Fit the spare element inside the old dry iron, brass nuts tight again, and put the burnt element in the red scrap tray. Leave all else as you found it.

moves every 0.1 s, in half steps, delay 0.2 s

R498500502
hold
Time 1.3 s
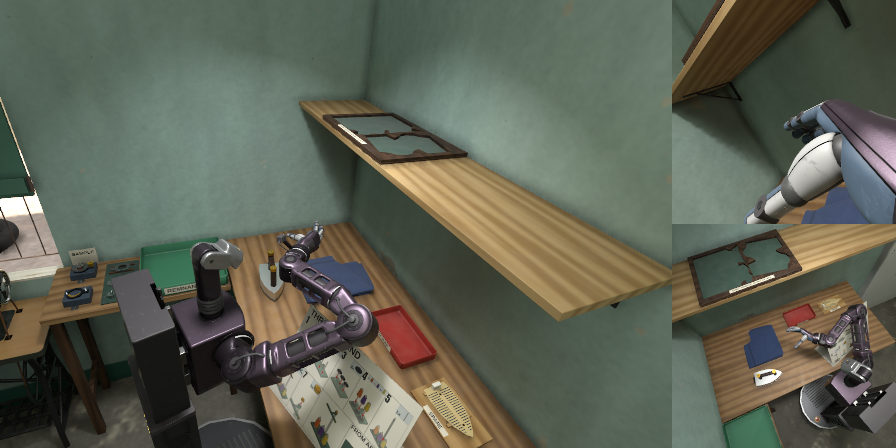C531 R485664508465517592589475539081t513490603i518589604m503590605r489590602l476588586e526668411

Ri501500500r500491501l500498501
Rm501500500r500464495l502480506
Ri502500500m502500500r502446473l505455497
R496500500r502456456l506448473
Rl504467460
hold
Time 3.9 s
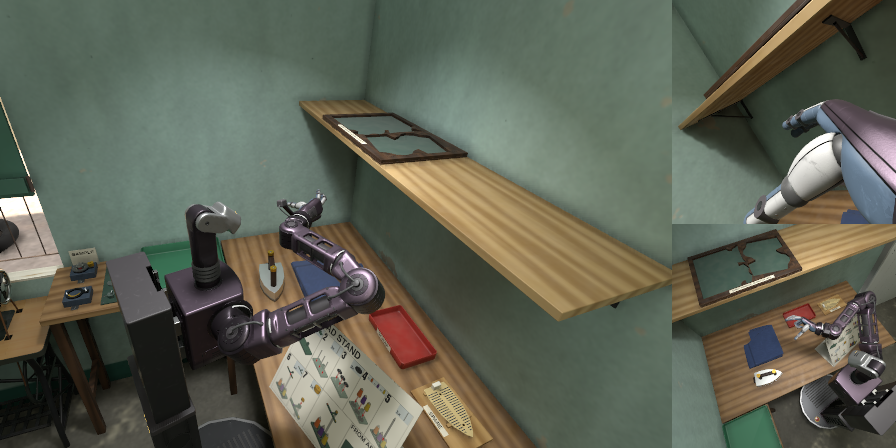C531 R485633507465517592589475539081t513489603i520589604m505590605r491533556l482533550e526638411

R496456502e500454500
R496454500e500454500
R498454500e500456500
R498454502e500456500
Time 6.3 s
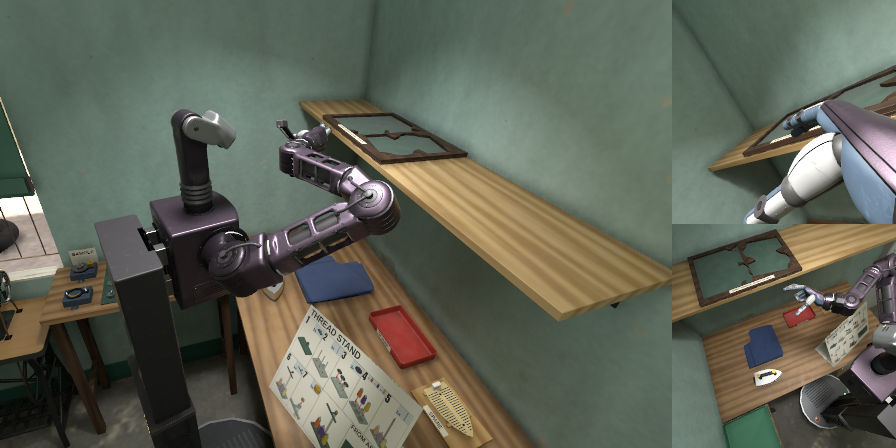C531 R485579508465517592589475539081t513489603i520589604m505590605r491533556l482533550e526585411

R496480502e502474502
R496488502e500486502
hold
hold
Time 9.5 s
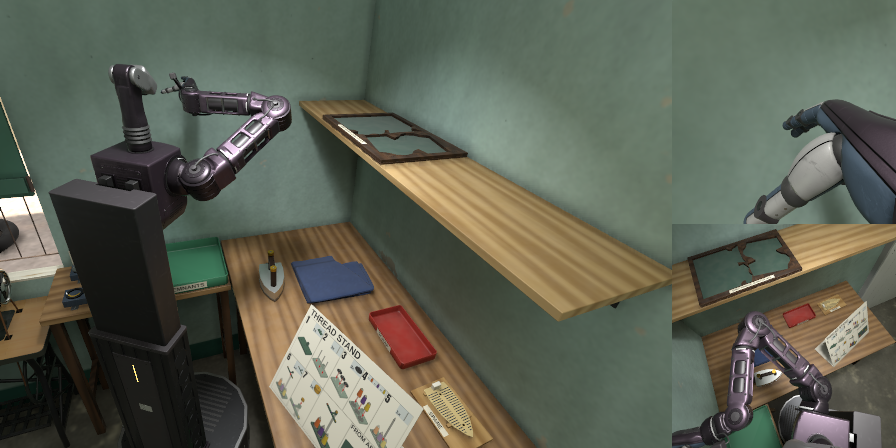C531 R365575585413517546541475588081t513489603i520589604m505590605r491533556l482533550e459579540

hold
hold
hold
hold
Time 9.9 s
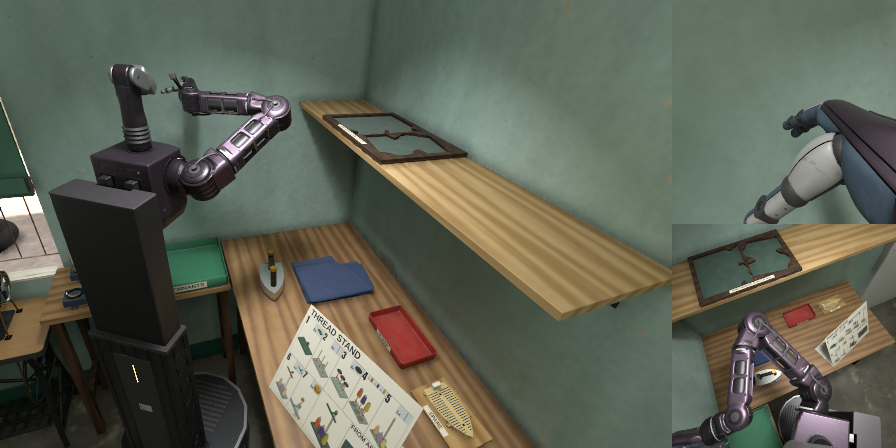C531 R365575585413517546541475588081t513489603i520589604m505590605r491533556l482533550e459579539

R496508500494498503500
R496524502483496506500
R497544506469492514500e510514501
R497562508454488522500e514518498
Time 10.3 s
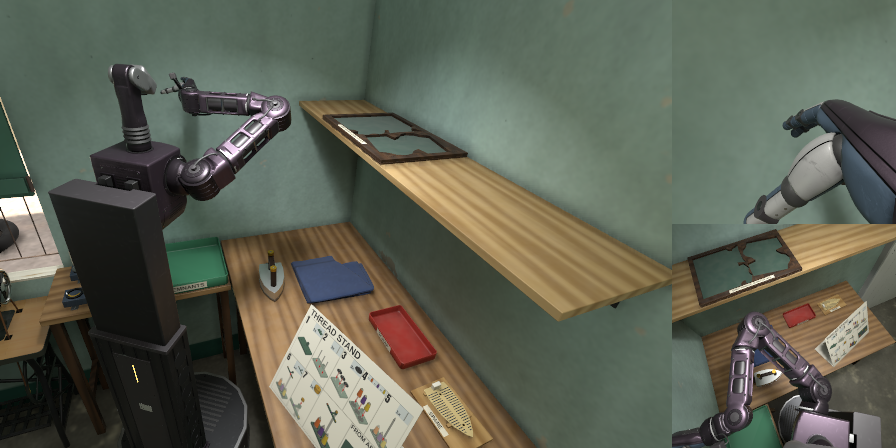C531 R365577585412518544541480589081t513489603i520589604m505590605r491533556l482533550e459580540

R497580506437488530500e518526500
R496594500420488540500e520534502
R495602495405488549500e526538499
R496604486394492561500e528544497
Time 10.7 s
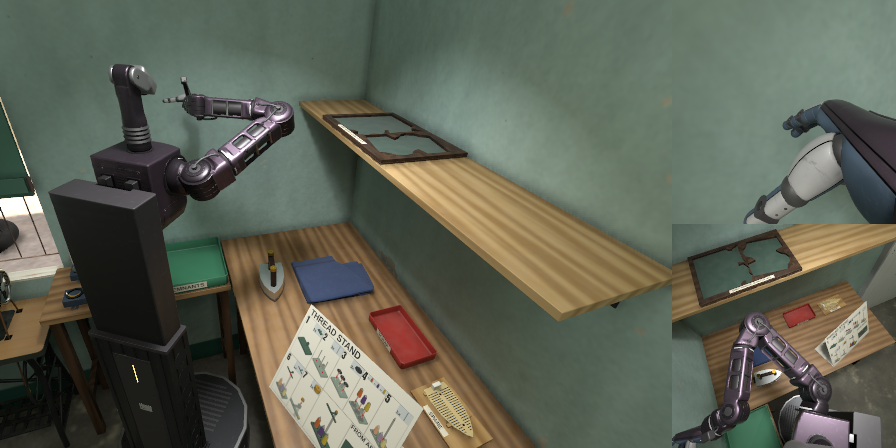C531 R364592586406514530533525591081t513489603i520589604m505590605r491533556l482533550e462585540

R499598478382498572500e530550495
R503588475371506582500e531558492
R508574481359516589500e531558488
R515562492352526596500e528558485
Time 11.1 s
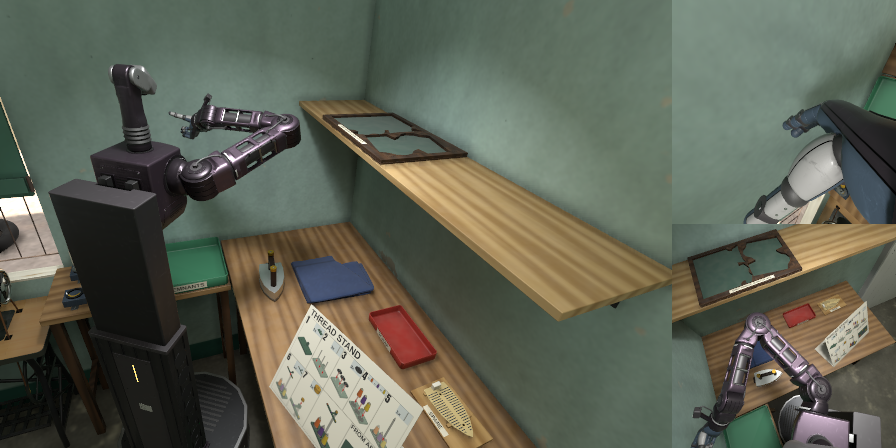C531 R365610583404488527501591542081t513489603i520589604m505590605r491533556l482533550e468596539

R525552509347538605500e534560478
R541552527346548609500e531562474
R560562545344558611500e531564470
R579578559348568611500
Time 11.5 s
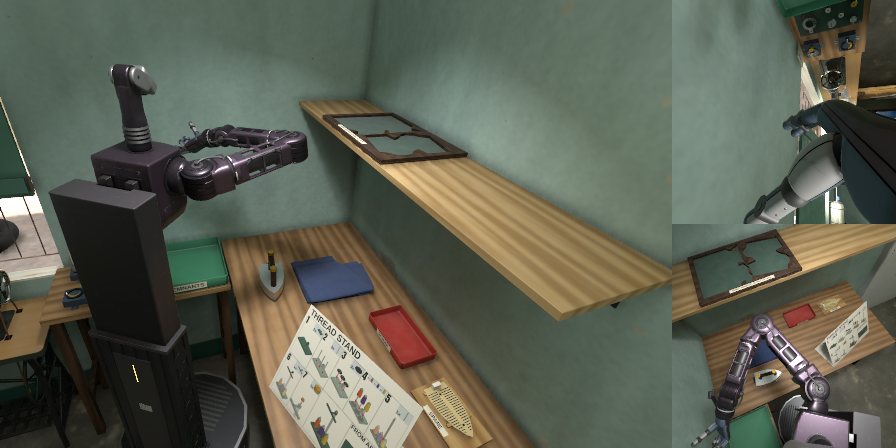C531 R371621586432478570436564458081t513489603i520589604m505590605r491533556l482533550e474607535

R602602566352578610500e530560460
R622628558362588607500e525550459
R636652540371598600500e523544457
R643670513384602588500e519542457
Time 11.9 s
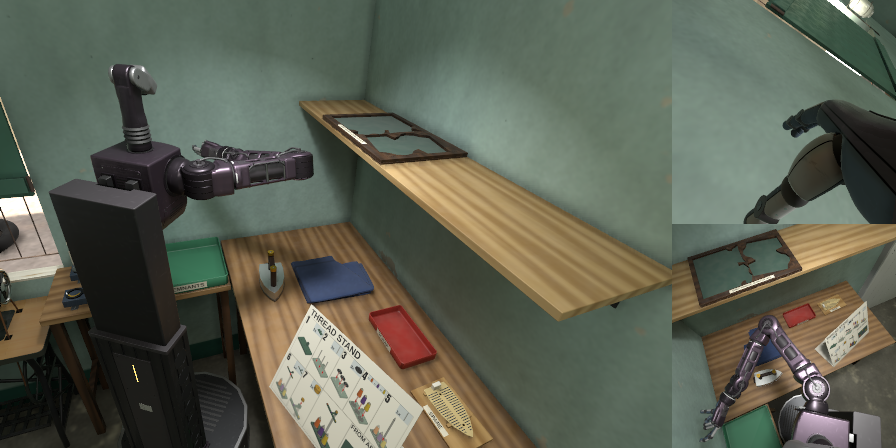C531 R392642599476532592408461490081t513489603i520589604m505590605r491533556l482533550e480619528

R643676481396606575500e519538455
R641678451407608563500e515534458
R628662424421602548500e511530460
R614646406432596534500e510524465
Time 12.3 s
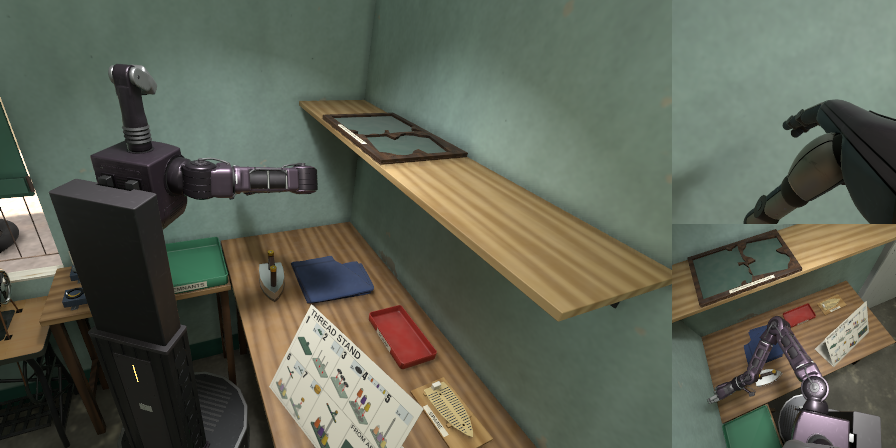C531 R422679596498584554464449578081t513489603i520589604m505590605r491533556l482533550e483627520

R597622398440586523500e508518469
R577594402452572516500e507510475
R560572412461558509500e506508479
R542550431472544503500e502508486
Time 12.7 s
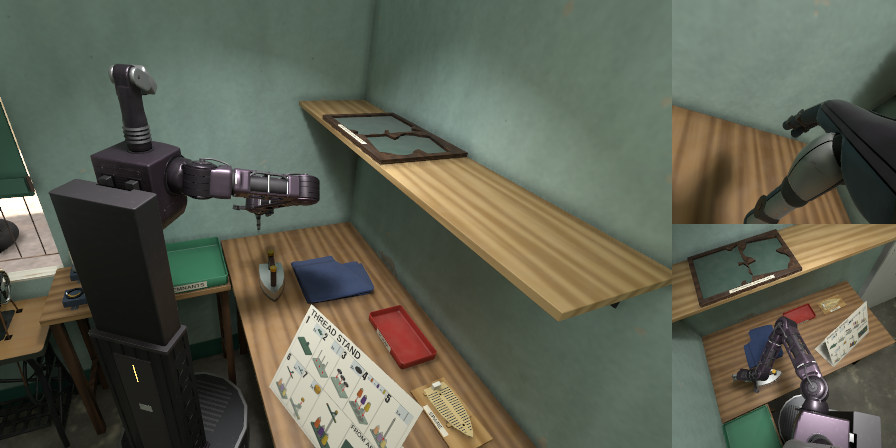C531 R441703578500598518520482596081t513489603i520589604m505590605r491533556l482533550e485631514

R525528455482528500500e501504492
R510512479
R501504494
R498500500500500500500
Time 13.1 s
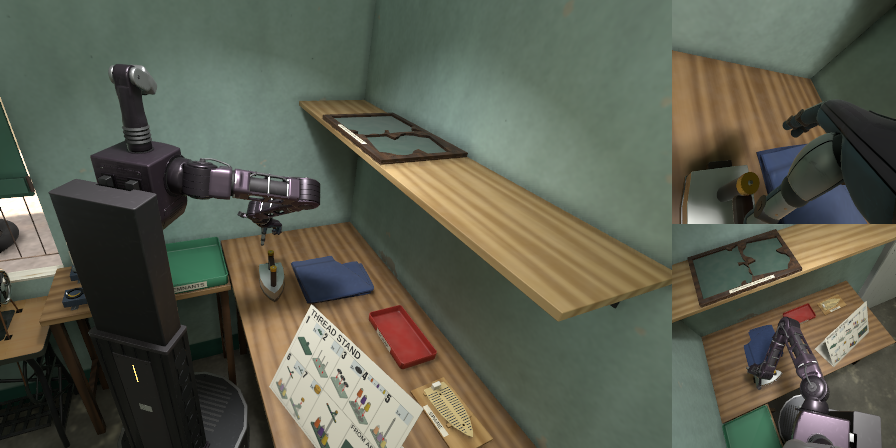C531 R449712564500600500547500588081t513489603i520589604m505590605r491533556l482533550e486632511

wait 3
R496498500
R494498501
hold
R496498500
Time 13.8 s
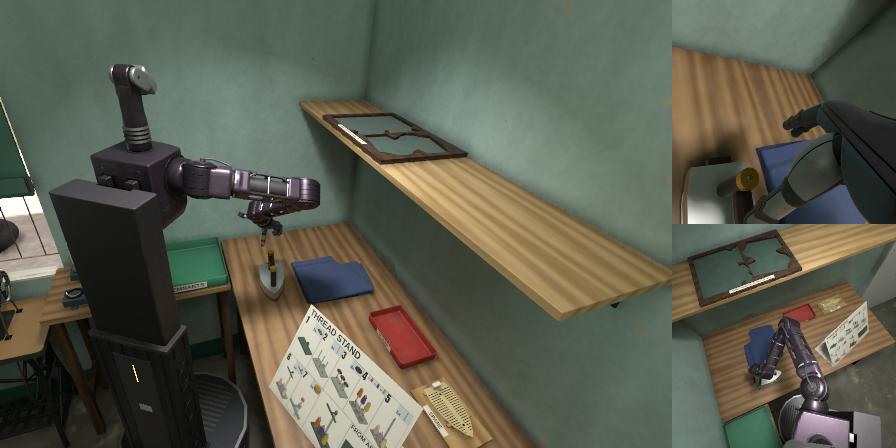C531 R449712564500600500547500588081t513489603i520589604m505590605r491533556l482533550e486632511

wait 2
R498502500t500501500i500499500m500499500
R500512498t500512501i500485501m500488500
R502526496
R503532494t500514501i500487500m500488500
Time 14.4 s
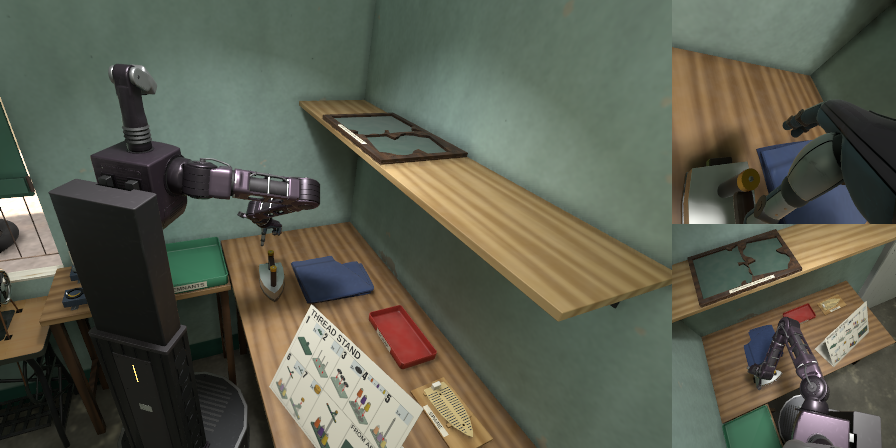C531 R449712565500600500547500588081t513490603i520588605m505589605r491533556l482533550e485633511

R504530496t500512500i500489500m500488500
R502518498t500512500i500495500m500488500
Rt500506500i500495500m500493500
R498500498t500505500i500496500m500495500
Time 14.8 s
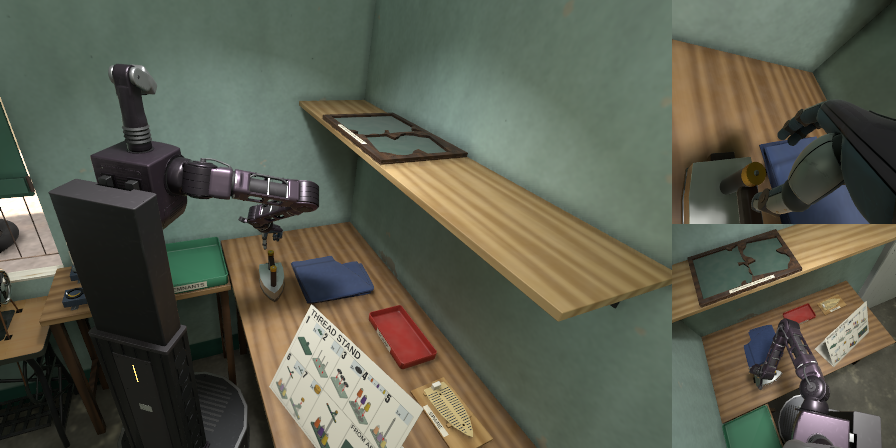C531 R450718564500600500547500588055t513505605i520571605m505574605r491533556l482533550e485635511

Rt500503500i500497500m500498500r500500499l500500499
Rt501513498i500493499m500494498r500500498l500500498
Rt500503500i500498500m500497500r500500499l501500500
R498502500t500499500i500500501m500500501
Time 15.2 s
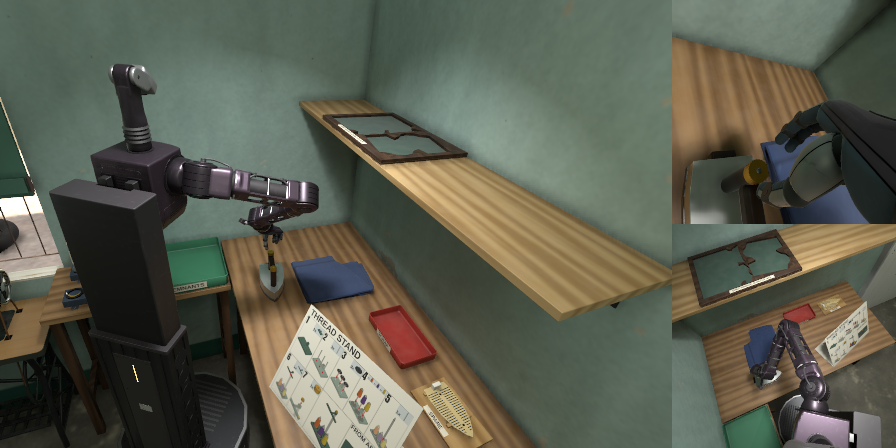C531 R450719564500600500547500588039t513514605i520565605m505566605r491533556l482533550e485636511

R498514500t499496501i500501501m500500501r500500501l500500501
R498528500i500499500
R498534500
R496530500
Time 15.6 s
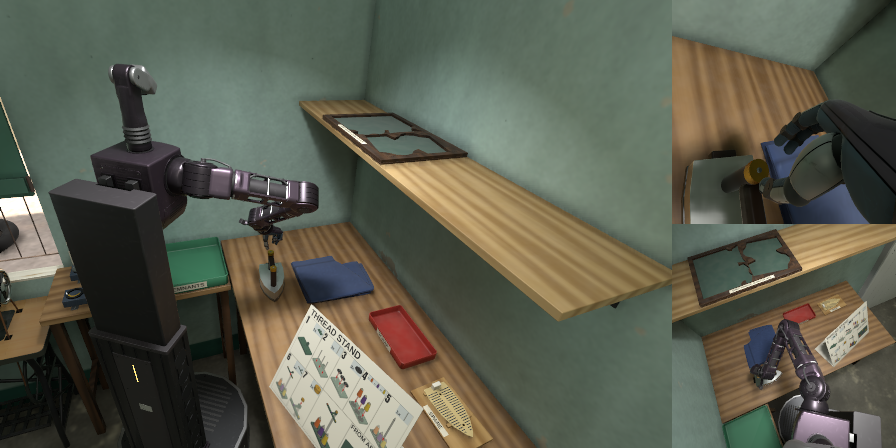C531 R450721564500600500547500588035t513516605i520564606m505564606r491533555l482533550e484637512

R498526500
R498522500e493508511
R498514500
hold
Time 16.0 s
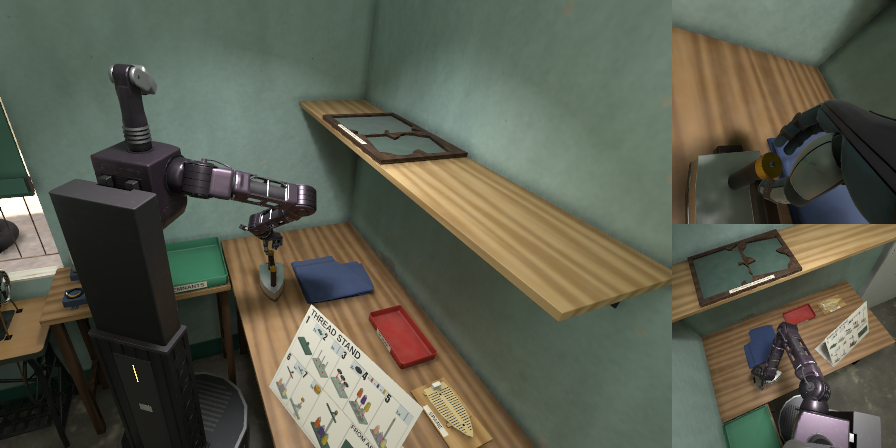C531 R450726564500600500547500588035t512516605i520562605m505563605r491533556l482533550e483640513

hold
hold
Rt500506500i500495500m500495500
hold
Rt500506500i500494500m500495500
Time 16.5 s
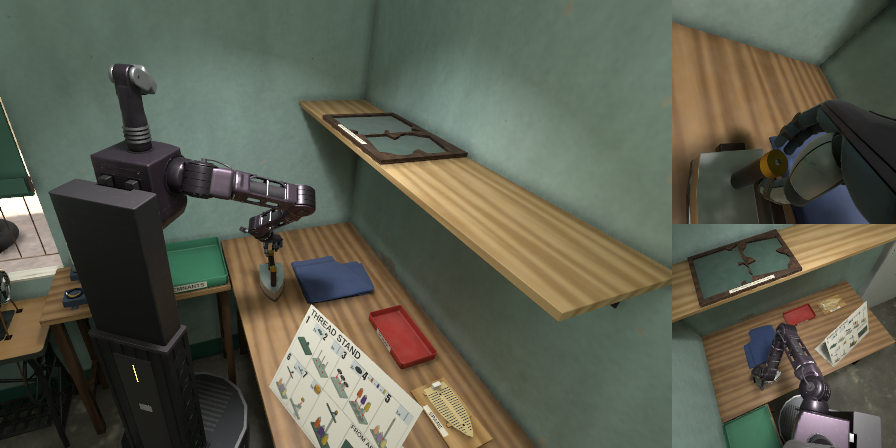C531 R450728564500600500547500588033t512517605i520561605m505562605r491533556l482533550e482640514

Rt500505500i500494500m500495500
Rt500505500i500494500m500495500
Rt500500499i500496500m500495500
Ri500500499m500494499
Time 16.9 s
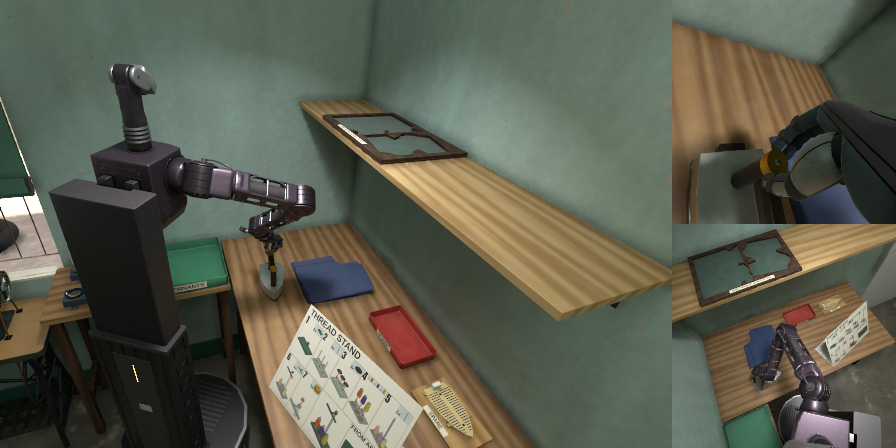C531 R450728564500600500547500588021t512522605i520555606m505555606r491533556l482533550e482640514

Rt501508498i499496499m500498499
Rt501516496i499492497m500496497r500500498l501501498
Rt501518496i499491498m500495498
R498500498500492500500m500494498r500500497
R498500500500476500500m500494498l500500498
R498500500500460498500i498491497m500493497r500500498
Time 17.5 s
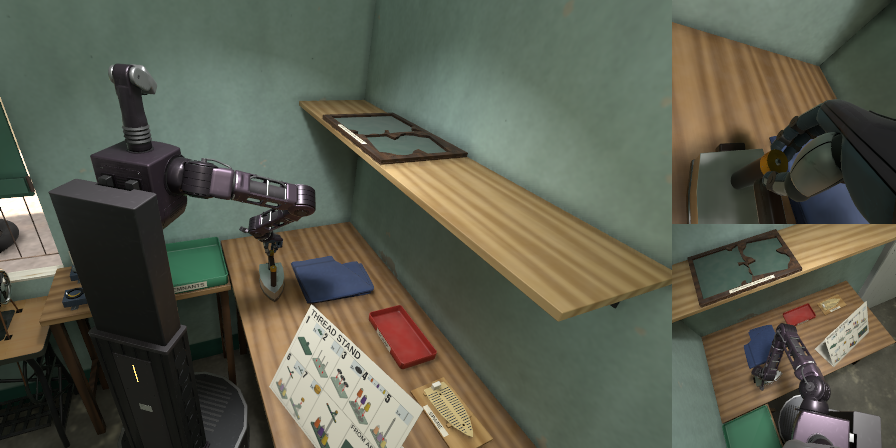C531 R450728564500600500547500588018t512524604i520554606m505554605r492533554l482533548e482640514

R498500500500448498500r500500498l500500498
R498500500500442500500
R498500500500440500500t502516495r500500498l501501498
R498498498500442500500
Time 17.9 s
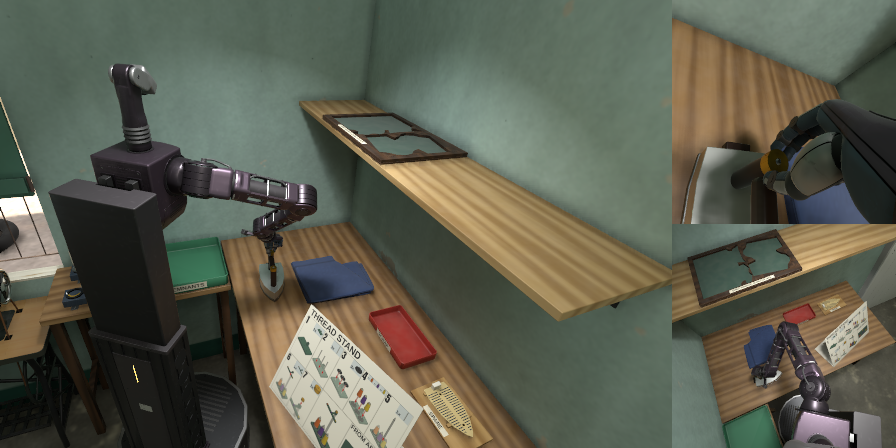C531 R450728564500600500520500598018t512524605i520554605m506554605r492533552l482534546e484637511

R498498498500446500500r500500498l500500498
R498500498500458500500
Ri499490497r500501498l500500498
hold
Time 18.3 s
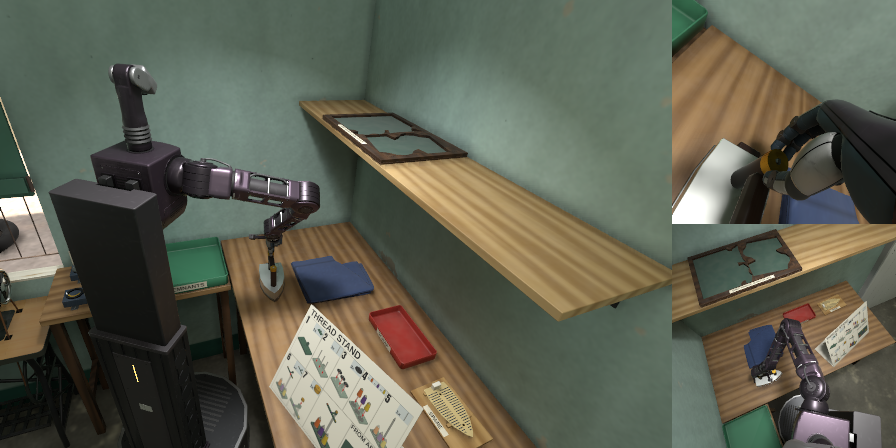C531 R450728564500600500481500598018t512524605i520554606m506554605r492533549l482534544e486634509

Rt502518495i498489497m499492497l500501499
Rt503520493i498488496m499491496r500501499
R498498500500496500500
R498500500500474500500t502518494i498489496r500501499
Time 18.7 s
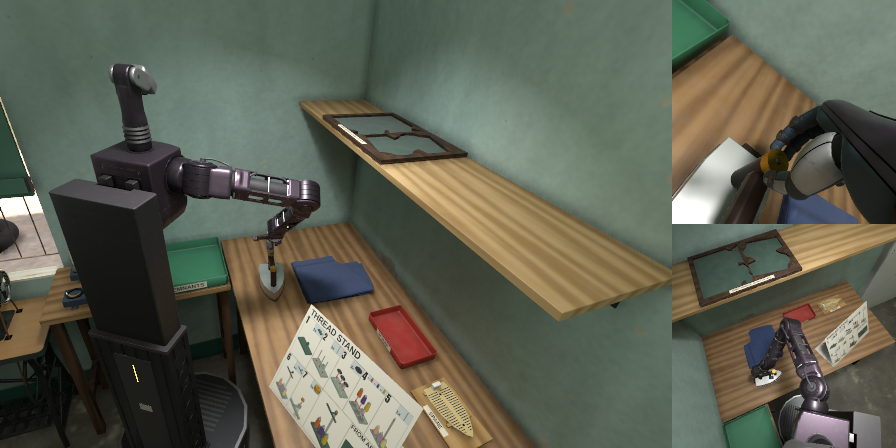C531 R450728564500600500476500597017t512524605i521554606m505554605r492534548l482535543e486633509

R498500500500446500500t502516495i498490497m500492497r500501500
R496500500500418500500m500493497
R496498500500396500500t502515495r499501500
R496498500500388500500
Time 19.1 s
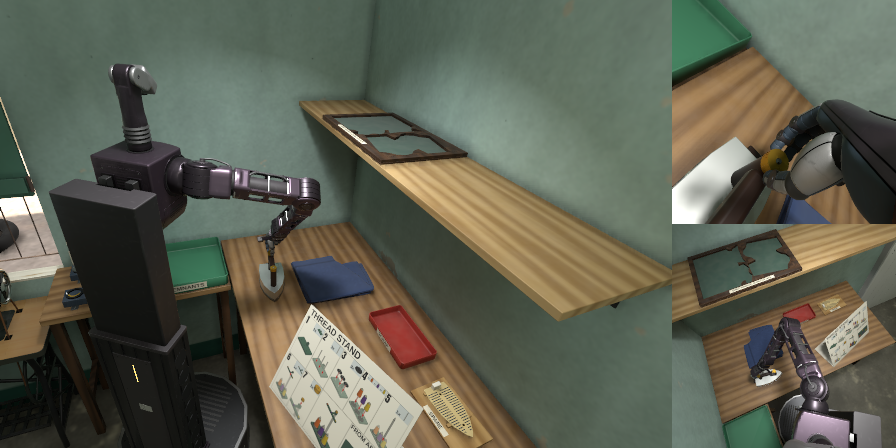C531 R450728564500600501446499584017t513524605i521554605m505554605r492535547l482535543e485631512

R496498500500384500500t502515496m500494498e479514545
R498498498498386500500i498491498e476530539
R500500496498384498500
R498500496498384498500
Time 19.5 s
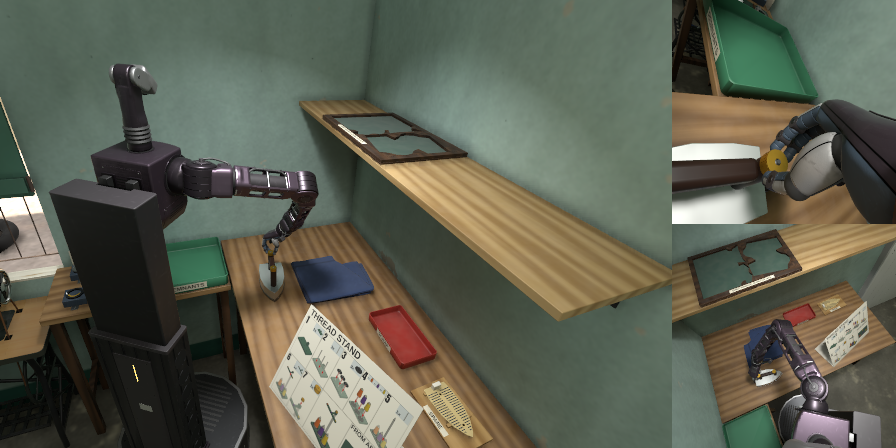C531 R450728564499600501403499522017t513524605i521554606m505553605r491536547l482535543e482632521

R498498498498384498500e453524564
R498500498498386500500
R500500496500386500500
R500500496500386500500t501514496i498490497
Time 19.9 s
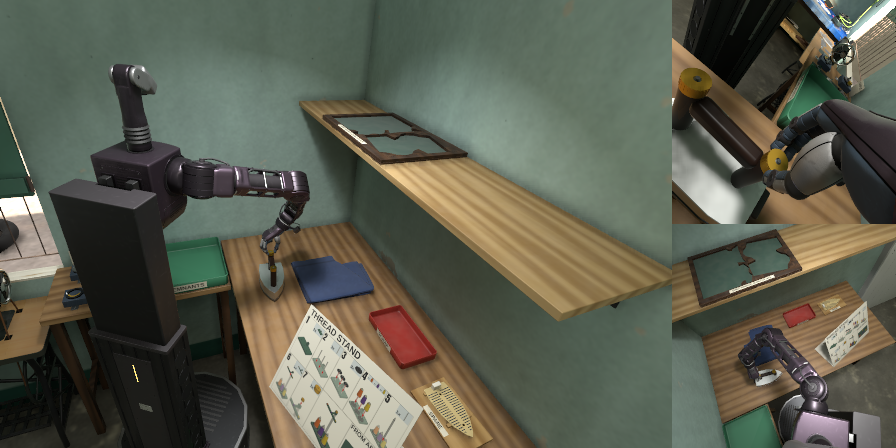C531 R450728564500600500416500446017t513524605i520555606m505554605r491536547l482535543e473637534

R498500498500384498500
R500500498500384498500
R500498498500384498500e463478541
R500498498500384500500
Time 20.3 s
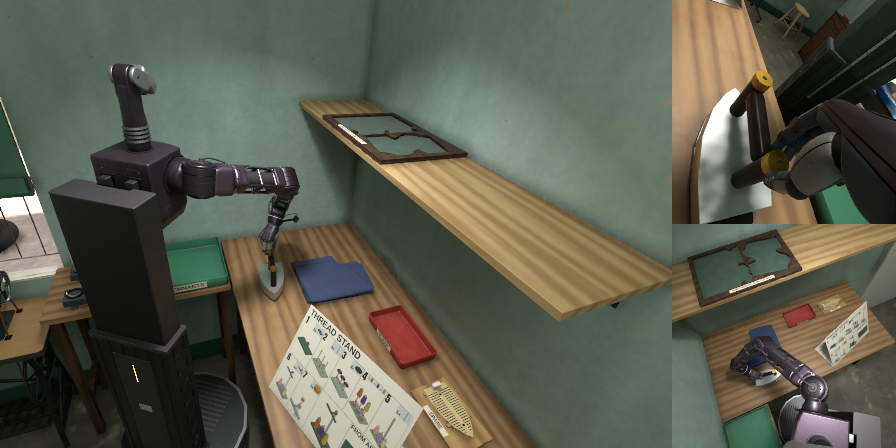C531 R450728564500600500470500405018t512524605i520554606m505554605r491536547l482535543e466637542

R500500498500388500500
R500500500500400500500
R498498500500420498500
R498498500500452498500
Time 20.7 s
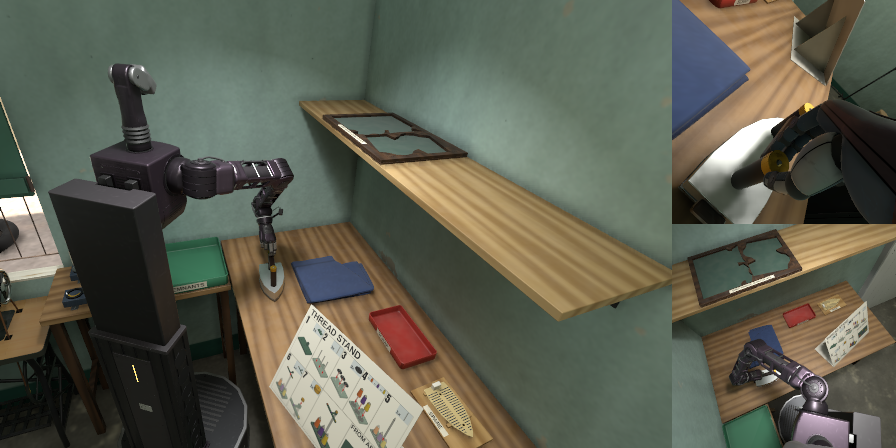C531 R450728564499600500553500415018t512523605i520553606m505553605r491536547l482535543e459632550

R498500500500480500500
hold
hold
R500498500500508500500t502511497i499494498m500496498
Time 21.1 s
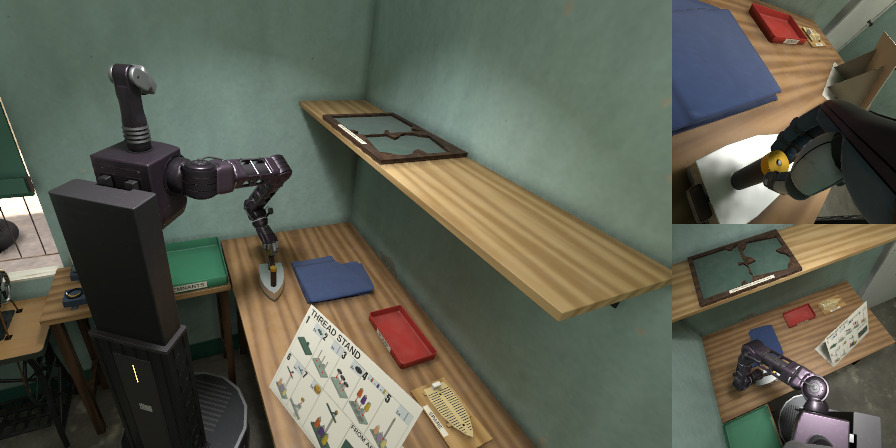C531 R450728564500600500570500429018t512523605i520553606m505553605r491536547l482535543e457631551

R500498500500516500500t501504499i500498499m500499499
R500500500502536500500t500499500i500501500m500501500
R498500498502556498500t500497500i500503500m500503500
R498500498500584500500t501495500i500505500m500505500
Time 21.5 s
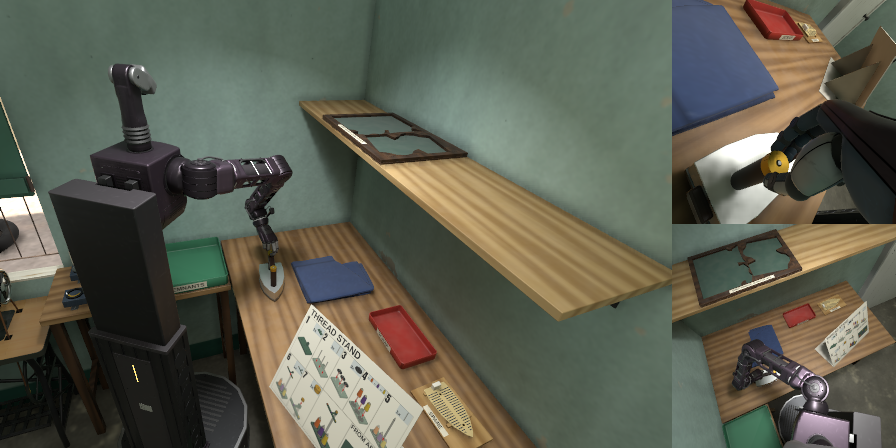C531 R450728564500600500562500422020t511522605i520554606m505554605r491536547l482535543e458632550

R498500498500602500500t502494500i500509500m500507500r500500501l500499503e518516480
R498498498500612500500t501496500i500506500m500505500r500498505
R496498498500612500500t501499500i500503500r500499504l501498505
R498498498500614500500i500499500m501500500l500500503
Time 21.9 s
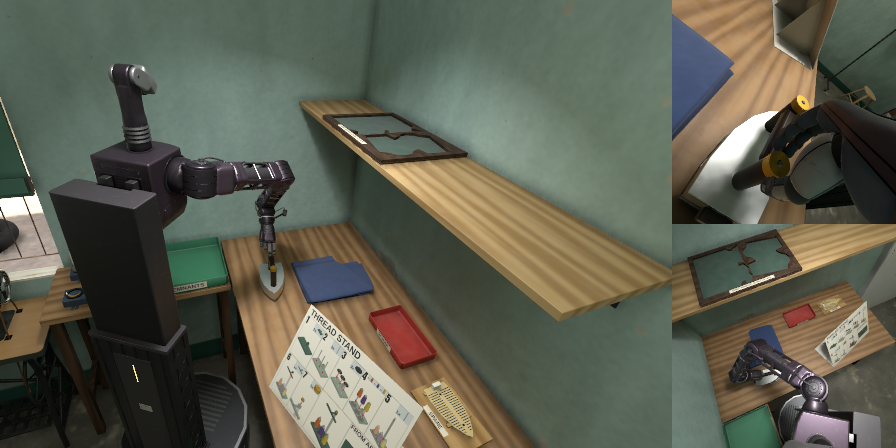C531 R450728564500600500504500400033t512516605i520562606m505561605r491535549l481534545e461635547

R500500498500612500500r501499503l500500502
R498500498500612500500t500501500l500500501
R498498498502612500500r500499503l501500501
R498498498502612500500r500500502l501499502
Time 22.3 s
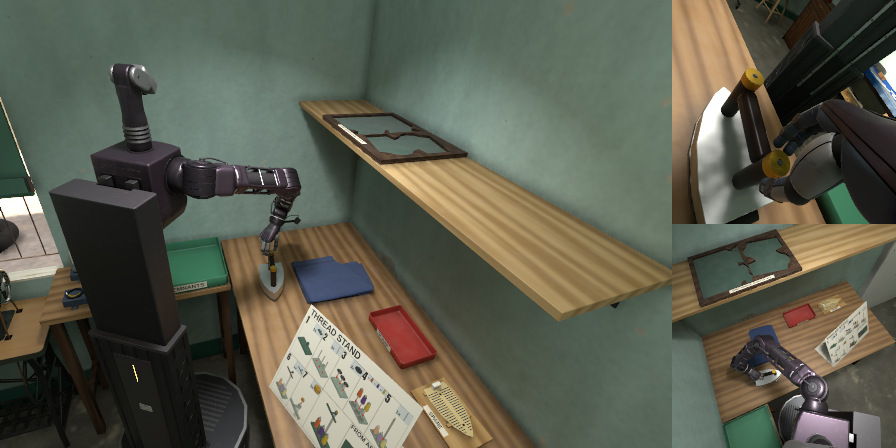C531 R450728564500600499432500427032t512517605i520561606m506561605r492534553l481533548e469638538

R498498498502612500500l500500501e552486429
R498498496502612502500l500500501
R496498496502612502500
R496498498500612500500
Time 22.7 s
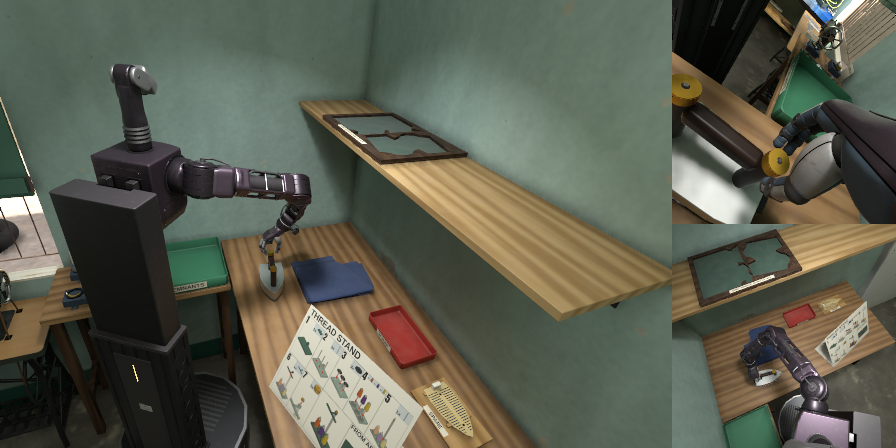C531 R450728564500600500400500494031t512517605i520561606m506561605r492534555l482533549e479636524

R496500498500612500500
R496498498502612500500
R494498501502612500500
R494496503502612500500e504488496
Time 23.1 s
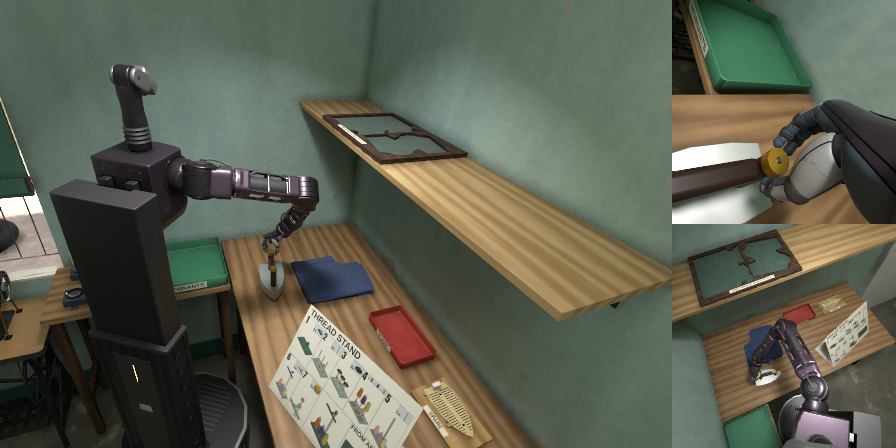C531 R450728564500600499425500566031t512517605i520561606m506561605r492534555l482533550e485631514

R496498502502612500500e503520477
R502502496500612498500e500546468
R504502496500612498500
R502500498500600498500
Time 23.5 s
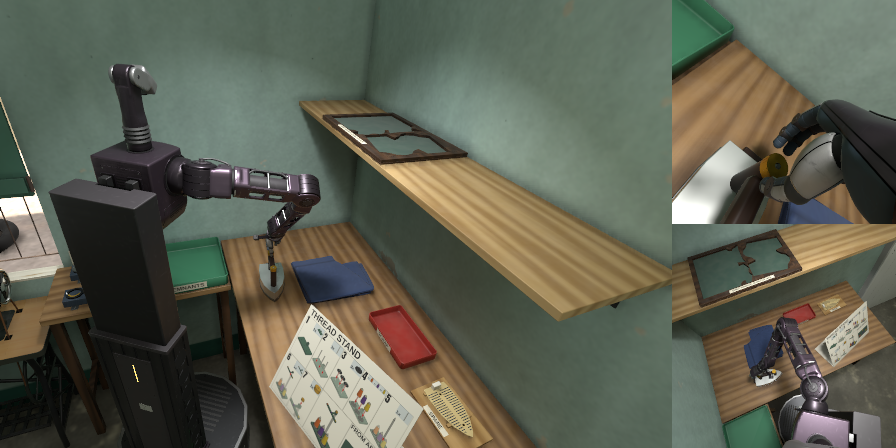C531 R449728564499600500492500600031t512517605i520561606m506561605r492534555l482533550e485633512

R498498500500580500500
R496498502500548500500
hold
R500500500
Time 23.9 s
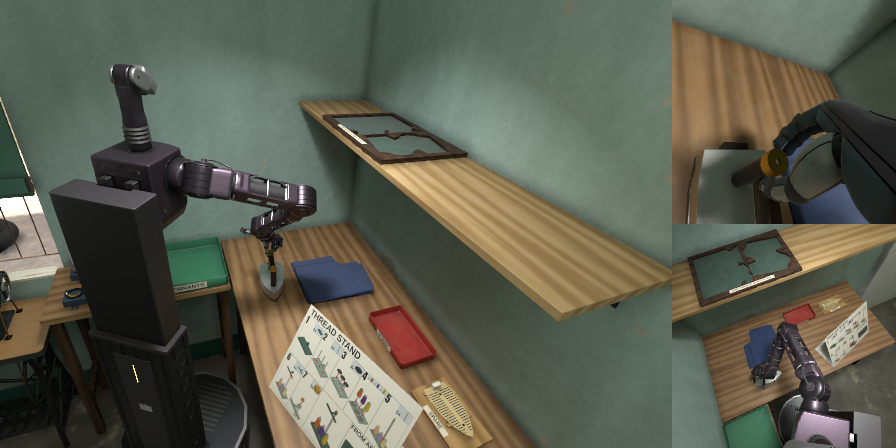C531 R450728564499600500546501589031t512517605i520561606m506561605r492534555l482533550e483640513

R500500500502500498500
hold
hold
hold
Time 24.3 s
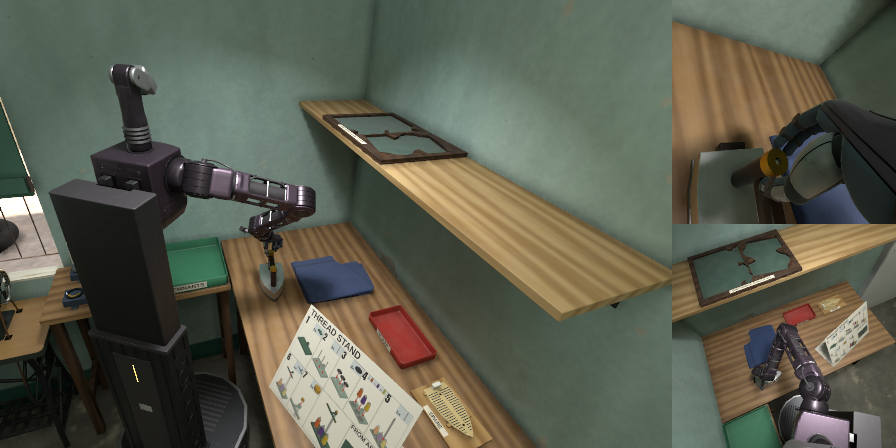C531 R450728564500600500547500588031t512517605i520561606m506561605r492534555l482533550e482641514

Rt500506500i500493500m500495500
hold
Rt500506500i500493500m500495500
Rt500505500i500495500m500495500
Rt500500499i500498499m500495500
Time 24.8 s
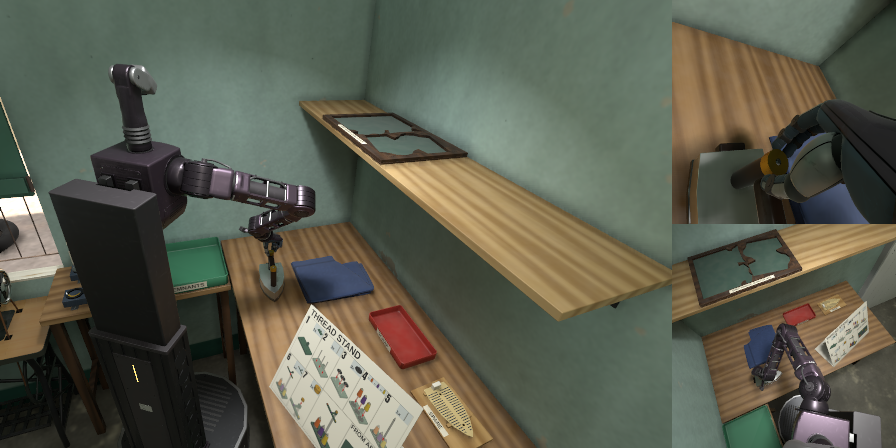C531 R450728564500600500547500588022t513522605i520556606m506557605r492534555l482533550e482641514

Rm500495500
Rt501508498i499494498m500498499
Rt501514497i499492498m499497498r500500498l500500498
Rl501500498
Rr500500497
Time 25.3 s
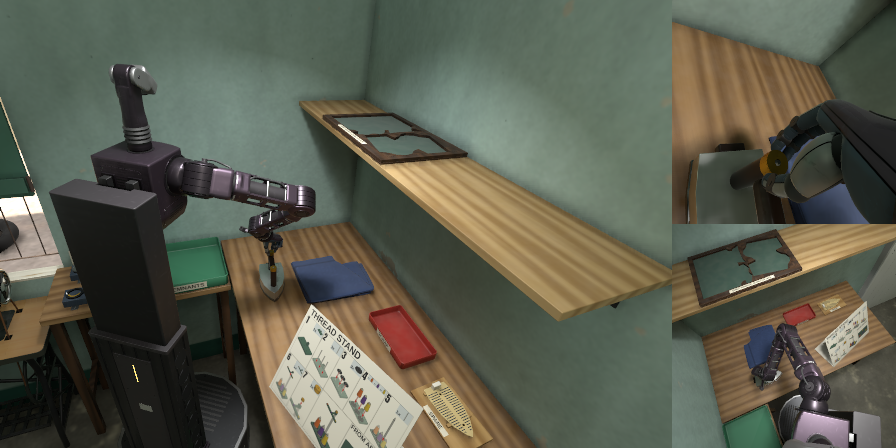C531 R450728564500600500547500588019t512523604i520554606m506554605r492534555l482533549e482641514

R498498500500486500500i499492498m500496498l501500498
R498498500500462500500m500495498r500500498
R498498500500432500500r500500498l500500498
R498498500500408500500i498492498r500500498l500500498
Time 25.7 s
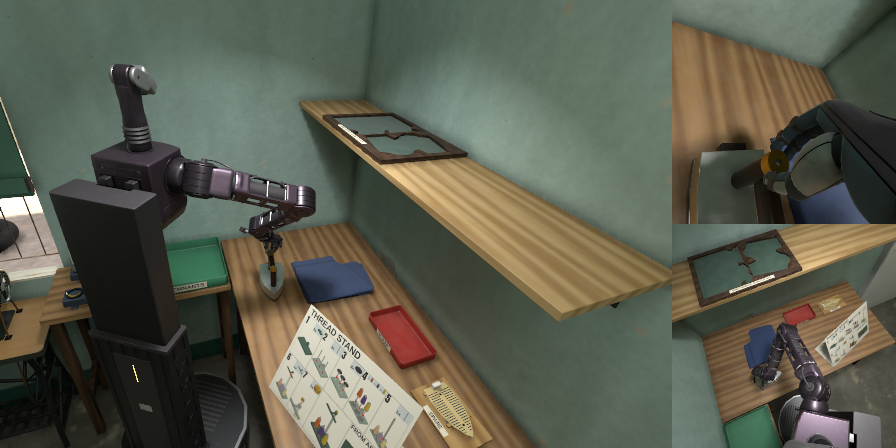C531 R450728564500600500537500593018t512523605i521554606m505554605r492534552l483533547e483640512

R498498500500394500500t502513496i498492498r500500498
R498498500500386500500t502515496i498491498m500495498r500500498l500500498
R498498500500384500500i498490497l500501498
R498498500500386500500t501515496m500494498r500501498
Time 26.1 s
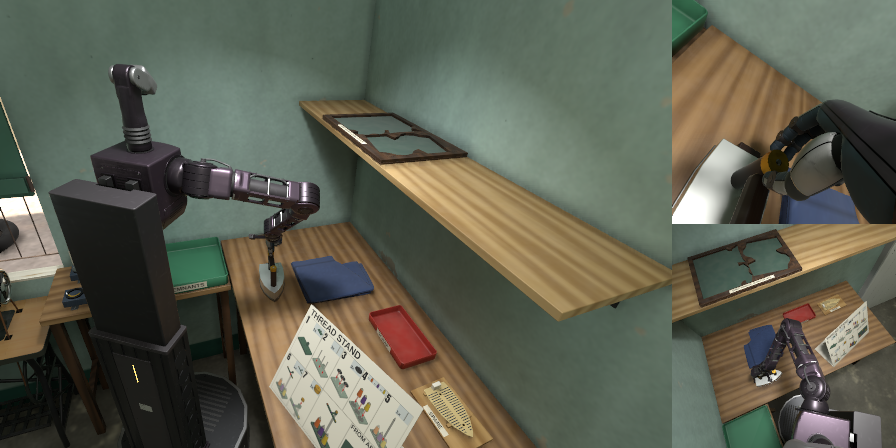C531 R450728564500600500470500595018t513524604i520554606m505554605r492533550l482533545e486633509

R498498500500386500500e484488552
R496498500500386500500t500515496l500501499e481510545
R498500500498386500500e478530535
R500500498498388498500m500495498r499501499
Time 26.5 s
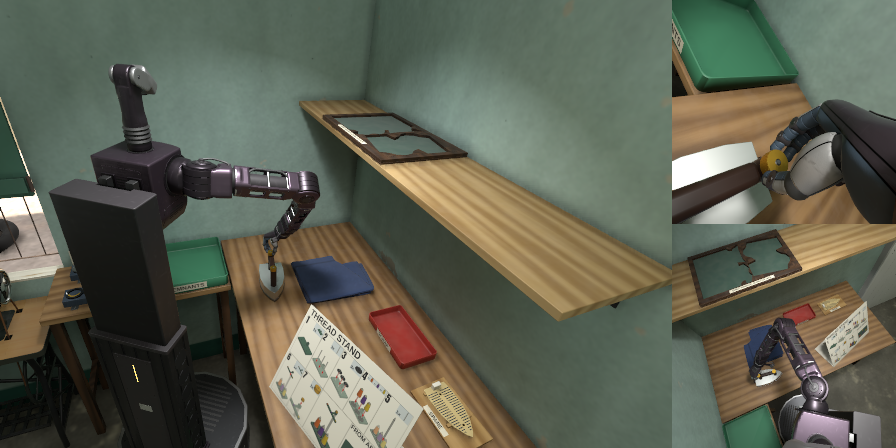C531 R450728564500600501411499546018t513523605i520554606m505553605r492534548l482534543e483630518

R500500498498386498500
R498500500498386498500
R498500500498386500500
R498500498500386500500
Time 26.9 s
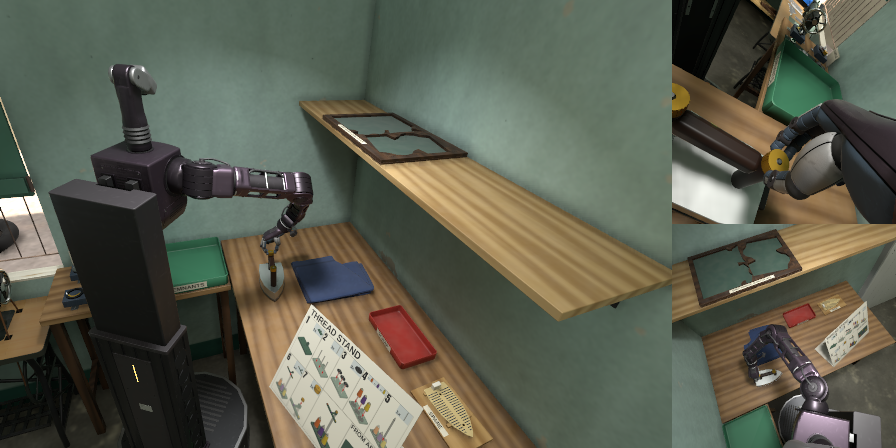C531 R450728564500600500404500470018t512524605i520554606m505554605r491535547l482535543e476635530

R498500498500386500500
R498500498500386498500
R498500500500388498500
R498500498500386498500
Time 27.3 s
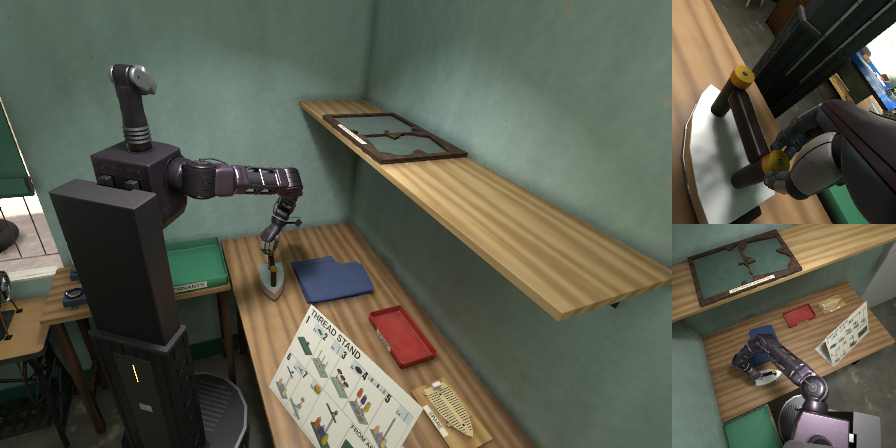C531 R450728564500600500453500412018t512524605i520554606m505555605r491535547l482535543e466637542

R498498500500386500500
R498500500500386500500e468476534
R498500500500396500500
R498500498500408498500
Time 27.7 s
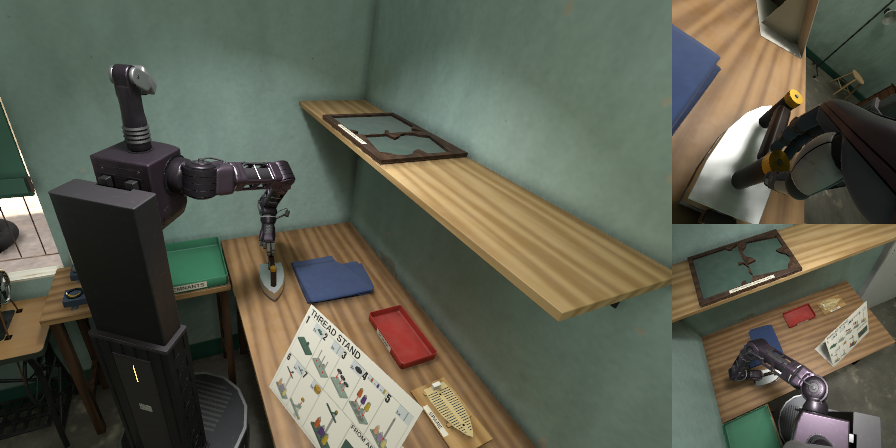C531 R450728564500600500529500404018t511524605i520554606m505554605r491535547l482535543e459633549

R498500498500436500500
R500500500500468500500
hold
hold
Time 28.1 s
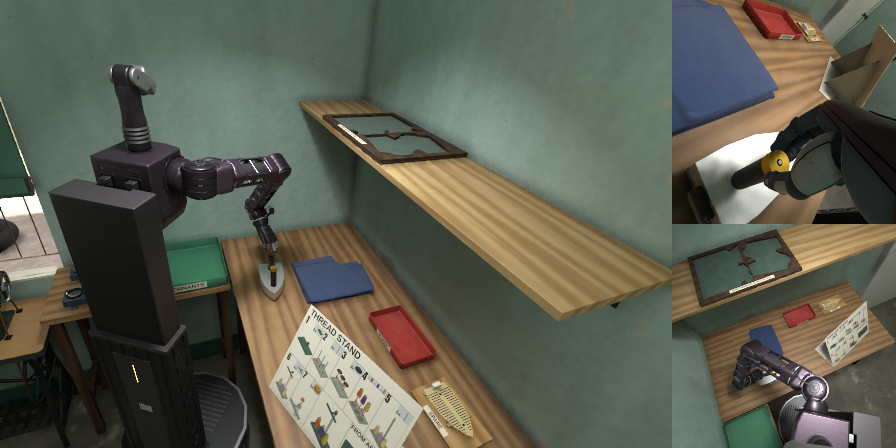C531 R450728564500600500569500428018t511524605i520553606m505554605r491535547l482535543e457630552

R498500500500506500500t502511497i499493498m500495498r500501500
R498500500500516500500t501504499i500498499m500498499
R498500498500536500500t500499500i500501500m500501500r500499500
R498500500502556500500t500497500i500503500m500503500r500499500
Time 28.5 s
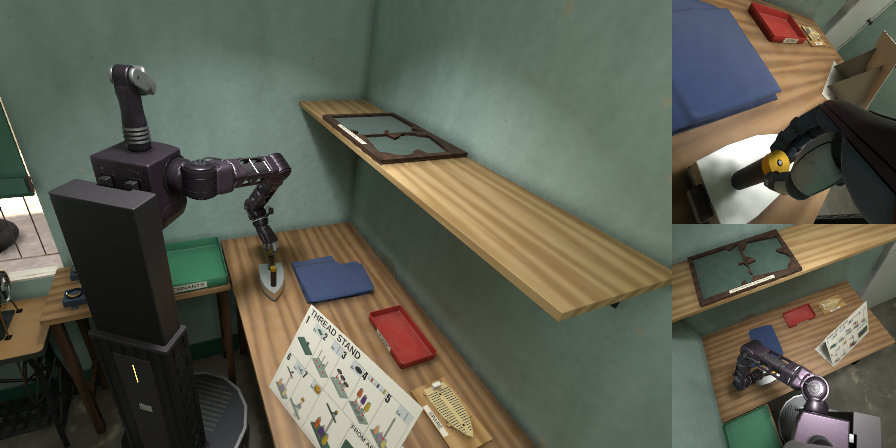C531 R450728564500600500567500426018t511523605i520553606m505554605r491536547l482535543e457630551

R498500498500582500500t501495500i500505500m500505500
R498498498500602500500t502494500i500508500m500508500r500500503l500499503
R498498498500610500500t501496500i499506500m500506500r500499503
R498498498500612500500t501499500i499503500m500502500r500499506l500498505e530516468
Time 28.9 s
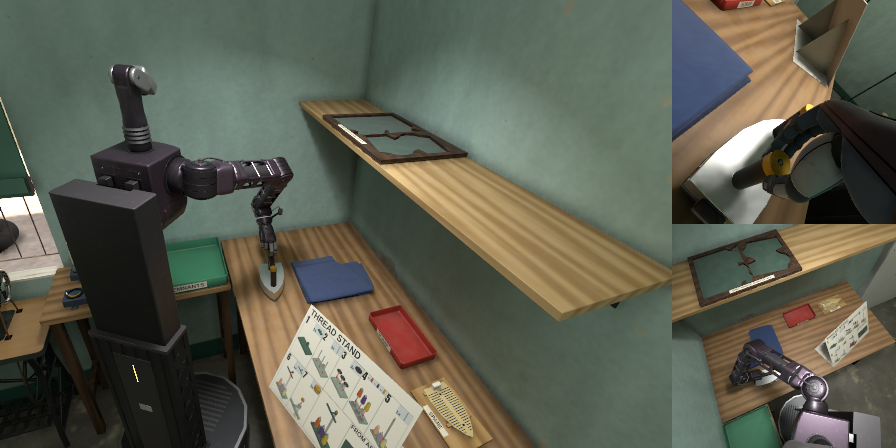C531 R450728564500600500522500402029t511518605i520559606m505560605r492535548l482535543e460634548

R498500498500612500500m500499500l500499502
R498500498500612500500i500499500
R500500498500612500500r500500502l501500501
R500498498500610500500
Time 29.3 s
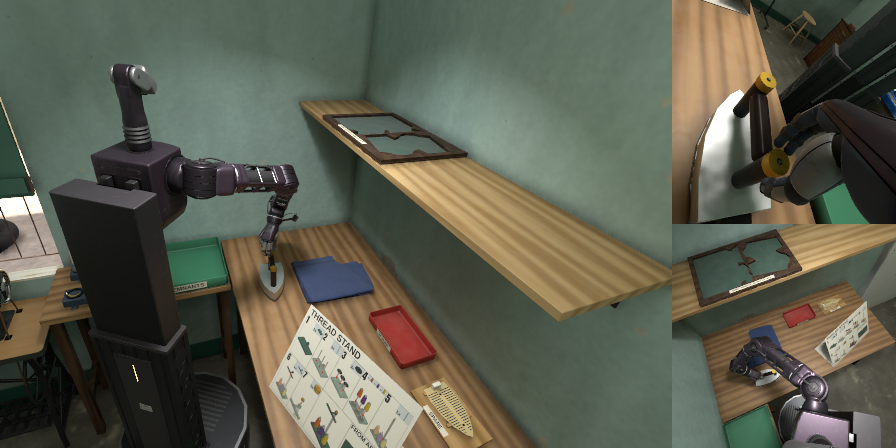C531 R450728564500600500447500415032t512517605i520562606m505562605r492533553l482533547e467637541

R498498498502612500500r500500502
R498498496502612500500l500500501e552486431
R498498496502612500500l500500502
R496498498500612500500
